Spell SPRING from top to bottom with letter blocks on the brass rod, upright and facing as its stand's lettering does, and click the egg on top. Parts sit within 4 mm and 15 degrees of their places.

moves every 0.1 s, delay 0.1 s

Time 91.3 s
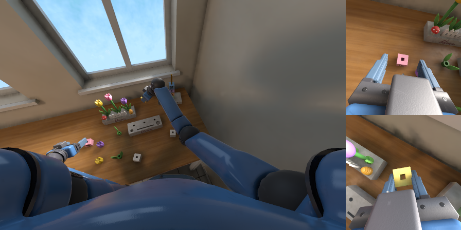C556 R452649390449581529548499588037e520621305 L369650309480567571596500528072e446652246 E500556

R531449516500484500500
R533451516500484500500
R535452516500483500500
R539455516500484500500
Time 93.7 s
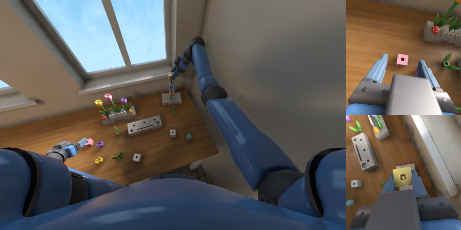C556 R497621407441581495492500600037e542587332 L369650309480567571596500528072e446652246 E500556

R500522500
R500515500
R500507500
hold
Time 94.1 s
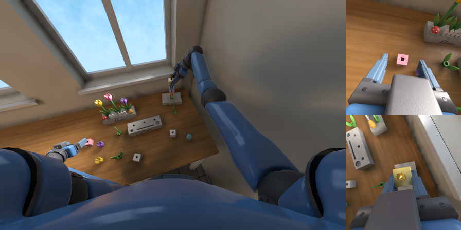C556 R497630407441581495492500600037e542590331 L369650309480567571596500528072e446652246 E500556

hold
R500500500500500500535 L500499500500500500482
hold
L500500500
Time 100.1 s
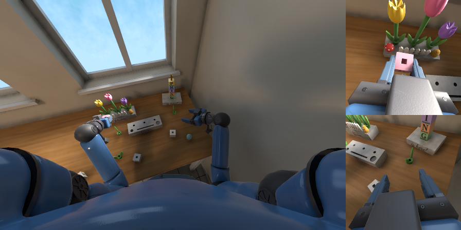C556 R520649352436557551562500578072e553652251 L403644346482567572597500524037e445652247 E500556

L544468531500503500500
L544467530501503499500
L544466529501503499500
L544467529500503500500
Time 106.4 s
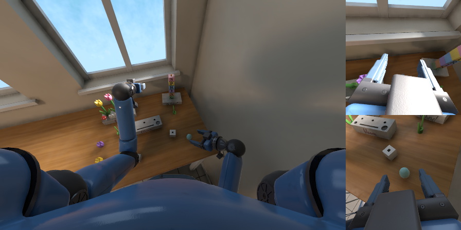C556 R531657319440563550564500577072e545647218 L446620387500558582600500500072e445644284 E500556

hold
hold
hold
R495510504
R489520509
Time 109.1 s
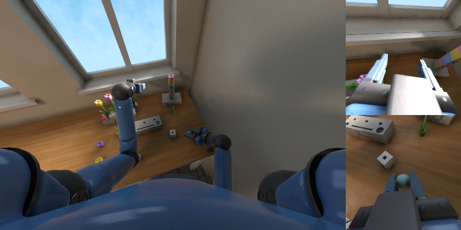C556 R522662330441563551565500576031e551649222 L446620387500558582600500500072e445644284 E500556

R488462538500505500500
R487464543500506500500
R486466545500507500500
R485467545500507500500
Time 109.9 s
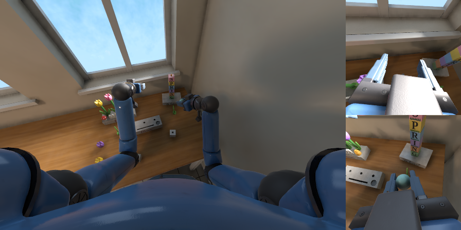C556 R510630367452563561578500562031e549648270 L446620387500558582600500500072e445644284 E500556

R485468546501507500500
R485469546501507500500
R485470546500507500500
R486473545500506500500
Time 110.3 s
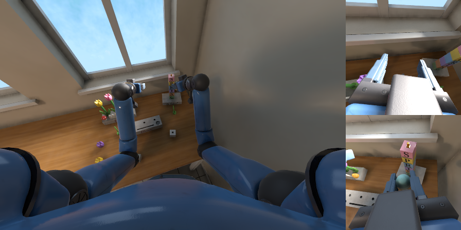C556 R503616388459563566585500553031e542638293 L446620387500558582600500500072e445644284 E500556

R486477543501505500500
R488482538501504500500
R491490530500503500500
R494496520500502500500
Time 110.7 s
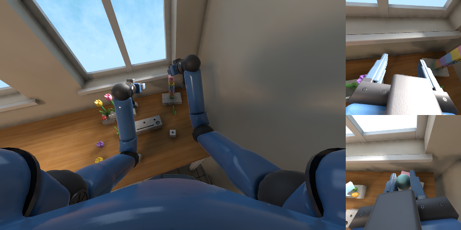C556 R498607405463563568588500548031e535624308 L446620387500558582600500500072e445644284 E500556

R497499508
R500500501
hold
hold
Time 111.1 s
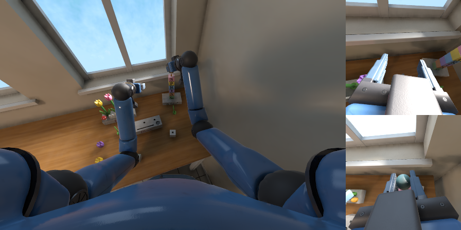C556 R496606410464563569589500546031e534621311 L446620387500558582600500500072e445644284 E500556

hold
R499503500
R499506500
R499508500
R500508500
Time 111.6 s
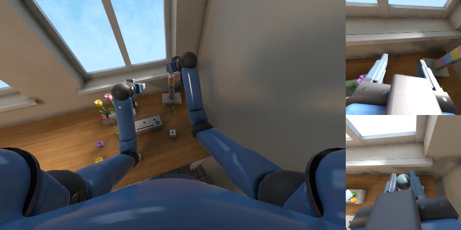C556 R496608410464563569589500546031e534621311 L446620387500558582600500500072e445644284 E500556

R500508500
R500508500
R500509500
R500509500
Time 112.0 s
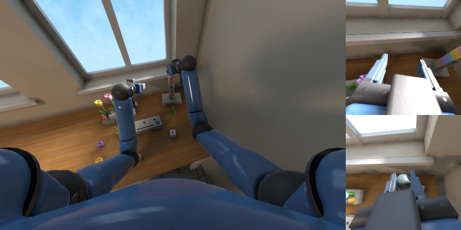C556 R496611411464563569589500546031e534623309 L446620387500558582600500500072e445644284 E500556

R500510500
R500513500
hold
hold
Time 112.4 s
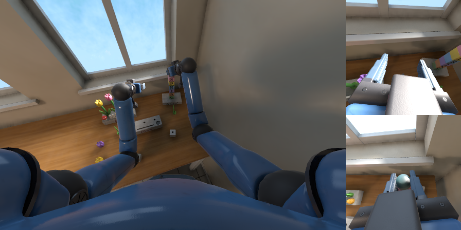C556 R496612411464561570589500546031e535624309 L446620388500558582600500500072e445644285 E500556

hold
hold
R500508500
R500503500
R500501500
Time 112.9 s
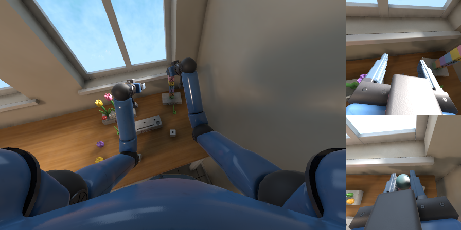C556 R496612411464562570589500546031e535624309 L446620387500558582600500500072e445644284 E500556

R500498500
hold
hold
R500498500500500500540
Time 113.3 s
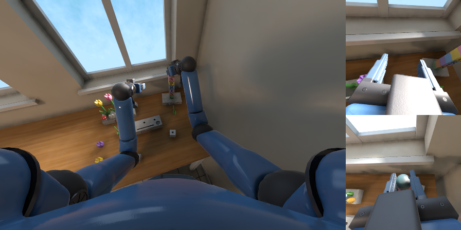C556 R496612410464563569589500546031e535623309 L446620387500558582600500500072e445643284 E500556

R500498500500500500540
R500498500500500500540
R500498500500500500540
R500499499500500500534
hold
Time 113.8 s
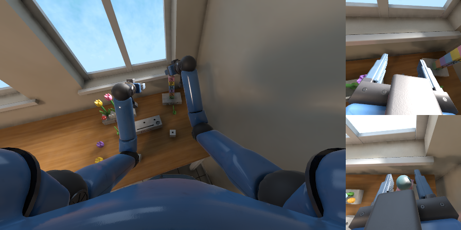C556 R496612411464563569589500546059e534623309 L446620387500558582600500500072e445644284 E500556

hold
hold
R503498495
R507493487
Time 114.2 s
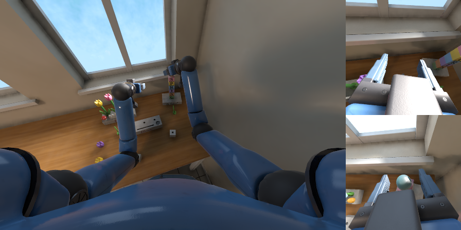C556 R496612410464563569589500546072e534623309 L446620387500558582600500500072e445644284 E500556

R511487479
R514483473
R516482470
R516483469
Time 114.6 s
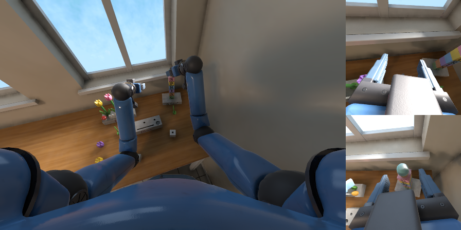C556 R500607402464563569589500546072e536626307 L446620387500558582600500500072e445644284 E500556

R514487472
R512490478
R508494485
R503498493
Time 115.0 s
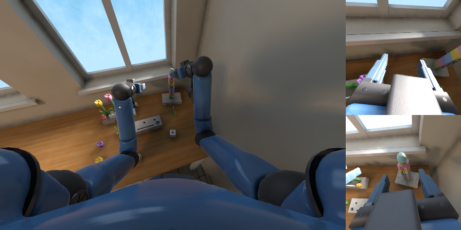C556 R507600389464563569589500546072e538629304 L446620387500558582600500500072e445644284 E500556

hold
hold
hold
hold
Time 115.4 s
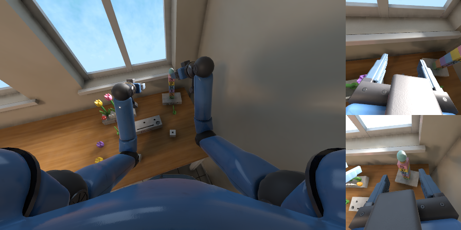C556 R507600388464563569589500546072e539629304 L446620387500558582600500500072e445644284 E500556

hold
hold
hold
hold
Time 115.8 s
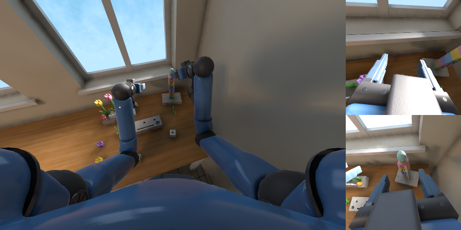C556 R507600388464563569589500546072e539629304 L446620387500558582600500500072e445644284 E500556

hold
hold
hold
hold
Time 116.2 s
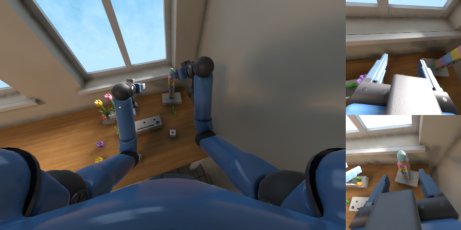C556 R507600388464563569589500546072e539629304 L446620387500558582600500500072e445644284 E500556

done
